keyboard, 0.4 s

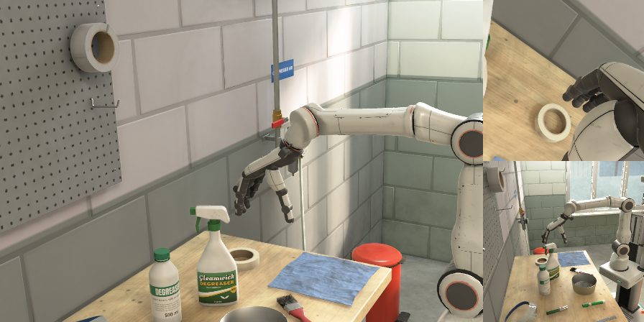R 38 602 1544, 2 100 -2, -85 2 53, 134, tips 21 -11 176, 30 144 178, 6 144 178, -18 145 173, -40 144 148. Camera 798, -1 28 96, 100 4 0

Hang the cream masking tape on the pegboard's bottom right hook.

> a38 f65 w54 e2 x1
